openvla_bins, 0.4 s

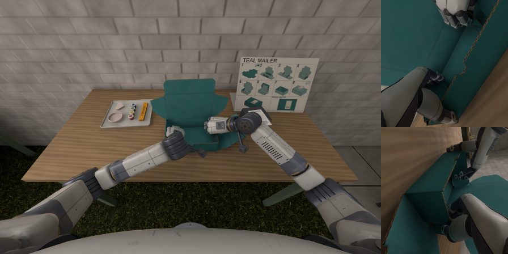R 111 15 703, -3 6 100, -100 3 -4, 0, tips 10 40 123, 20 53 125, 3 52 125, -13 55 120, -30 50 109. L -78 77 650, -34 49 80, -20 80 -57, 84, tips 15 -2 126, 21 -100 126, 4 -102 125, -12 -105 121, -28 -100 105. Base. Head 0 50. Camera 1366, 0 -65 -76

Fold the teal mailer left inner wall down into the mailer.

128 128 128 128 128 128 0 128 128 128 128 128 128 128 128 128 128 128 128 128 128 128 128 128 128 128 128 128 236 128 130 127 128 127 128 128 127 128 128 130 128 128 129 129 128 128 128 128 128
